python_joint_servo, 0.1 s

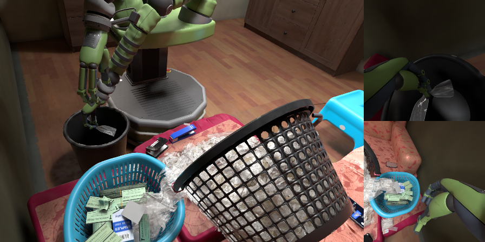R joints 36 21 23 107 103 -39 -99, 610 -479 761, -5 5 -100, 72 -69 -8, 62, tips 15 2 145, 23 79 144, 6 79 144. L joints -61 107 11 66 -135 15 114, 235 -449 325, 0 3 -100, -27 96 3, 0, tips 13 -34 146, 24 -43 143, 6 -46 145. Torso joints 255. Camera 1186 -609 1150, -63 43 -64, 50 86 10
right.servo_j([0.620, 0.375, 0.403, 1.867, 1.800, -0.685, -1.735])
right.gripper.move(0.062)
right.move_thumb(0.015, 0.002, 0.145)
right.move_index(0.023, 0.079, 0.144)
right.move_middle(0.006, 0.079, 0.144)
left.servo_j([-1.066, 1.871, 0.192, 1.144, -2.349, 0.256, 1.992])
left.gripper.move(0.000)
left.move_thumb(0.013, -0.034, 0.146)
left.move_index(0.024, -0.043, 0.143)
left.move_middle(0.006, -0.046, 0.145)
torso.move(0.255)

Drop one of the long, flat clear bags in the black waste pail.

right.move_thumb(0.015, 0.002, 0.146)
left.servo_j([-1.066, 1.867, 0.191, 1.147, -2.348, 0.256, 1.991])
left.gripper.move(0.017)
left.move_thumb(0.015, -0.022, 0.147)
left.move_index(0.024, -0.060, 0.144)
left.move_middle(0.006, -0.061, 0.143)
